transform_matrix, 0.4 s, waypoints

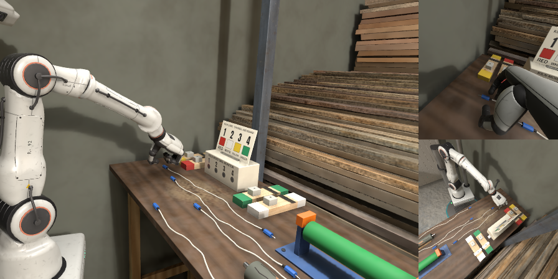R 493 399 31, -16 41 -90, 95 30 -3, 19, tips 24 38 155, 24 95 157, 9 62 105, -14 57 94, -31 55 84. Base. Camera 266 -809 443, 33 91 -24, 94 -33 5
matrix: -0.261 0.952 -0.158 0.493 0.862 0.304 0.405 0.399 0.434 -0.030 -0.901 0.031; gripper: 0.019; thumb: 0.024 0.038 0.155; index: 0.024 0.095 0.157; middle: 0.009 0.062 0.105; ring: -0.014 0.057 0.094; little: -0.031 0.055 0.084
base: 0.000 0.000 0.000

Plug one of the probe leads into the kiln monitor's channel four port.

matrix: -0.316 0.938 -0.144 0.492 0.847 0.347 0.402 0.400 0.427 0.005 -0.904 0.028; ring: -0.014 0.057 0.095; little: -0.030 0.056 0.085
